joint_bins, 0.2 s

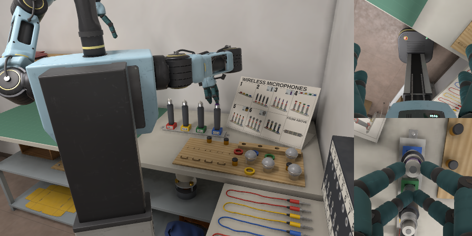R joints 85 60 -94 72 -100 91 38, 506 -475 974, -12 -21 -97, -90 43 2, 13, tips 18 -14 130, 19 15 131, -19 6 128, -19 -6 128. L joints 144 -1 -128 50 -28 104 -51, 483 38 1338, 0 0 -100, 0 -100 0, 112, tips 19 66 131, 19 -66 131, -19 -66 131, -19 66 131. Torso joints 764. Base. Camera -713 -133 1441, 91 -11 -40, -14 -99 -6

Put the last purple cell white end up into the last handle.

126 127 128 127 128 125 129 0 128 128 128 128 128 128 128 128 128 128 128 128 128 128 128 128 128 128 128 255 128 128 128 128 128 128 128 128 128 128 128 128 128 128 128 128
